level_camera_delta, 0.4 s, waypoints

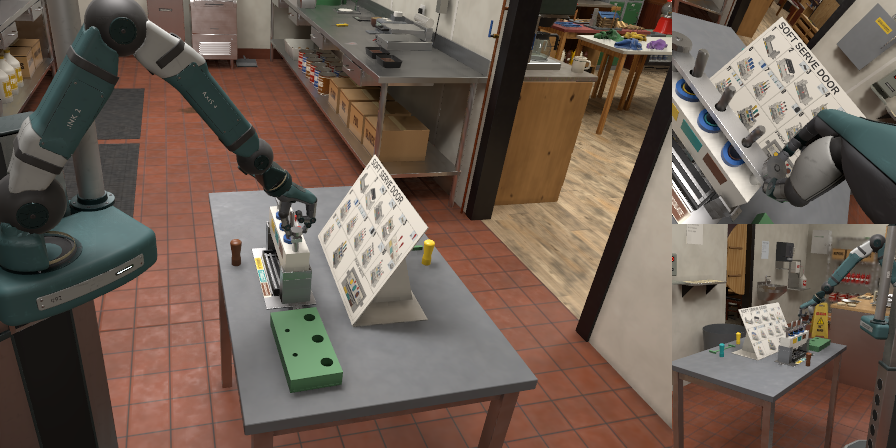R -42 660 1149, 0 100 0, 87 0 49, 14, tips 15 25 124, 16 64 125, 6 44 70. Base. Camera 1714, 4 49 87, 100 -7 0

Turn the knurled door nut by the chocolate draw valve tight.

R500500500500500500505t492497500i509503500m500500499 B500500500
